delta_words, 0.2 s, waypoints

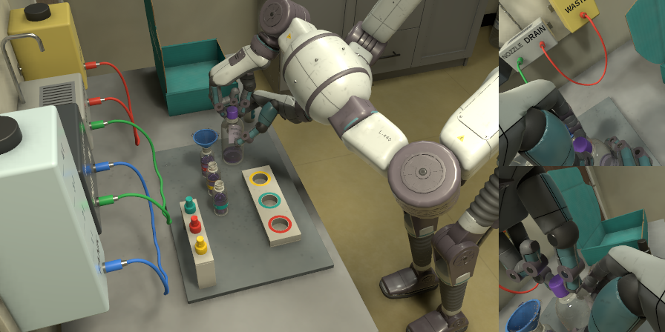R -50 801 1003, -77 55 -33, -40 -2 92, 46, tips 21 23 154, 30 90 155, 6 89 155. L -54 732 1000, 0 100 0, 97 0 25, 7, tips 21 -39 153, 23 -78 154, 9 -53 89. Base. Camera 901, -1 67 74, 100 2 0

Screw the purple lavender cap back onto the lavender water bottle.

R right 0 ccw 2 close 15t502531493i500480495m500491498 L down 1 near 1 cw 11 close 7t504469488i506529488m500500497 B500500500
